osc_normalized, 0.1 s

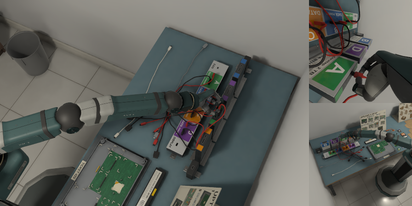R 609 -684 168, -4 -82 -57, 100 -3 -3, 3, tips 18 34 106, 18 57 108, 6 45 62. Base. Camera -1 -778 1431, 38 25 -89, 42 -91 -7

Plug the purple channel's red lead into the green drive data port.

[-0.002, 0.001, -0.004, -0.004, -0.028, -0.010, 1.00, 0.000, 0.000, 0.000, 0.000, 0.000, 0.000, 0.000, 0.000, 0.000, 0.000, 0.000, 0.000]
